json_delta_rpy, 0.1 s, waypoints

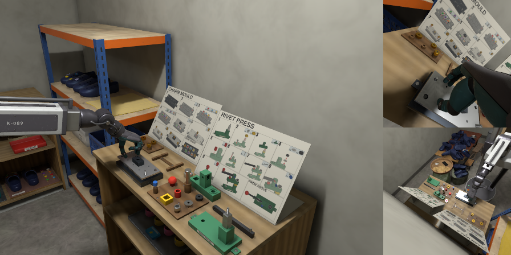R 655 32 69, 0 -1 -100, 100 9 0, 41, tips 15 20 122, 23 75 123, 7 75 123, -9 31 78, -18 32 70. Base. Camera 252 -1070 704, 50 76 -40, 84 -55 1

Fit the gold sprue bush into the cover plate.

{"arm": {"position": {"x": -0.4, "y": 3.3, "z": -1.7}, "rotation": {"roll": 0.3, "pitch": 0.1, "yaw": 0.1}, "thumb": {"thumb_x": -0.8, "thumb_y": 0.5, "thumb_z": 0.0}, "index": {"index_x": 0.0, "index_y": 0.1, "index_z": 0.0}, "middle": {"middle_x": 0.0, "middle_y": -0.1, "middle_z": 0.0}, "ring": {"ring_x": -0.1, "ring_y": 0.2, "ring_z": -0.6}, "little": {"little_x": 0.2, "little_y": 0.3, "little_z": 0.6}}, "base": {"forward": -0.4, "left": 0.1, "turn_left": 0.0}}
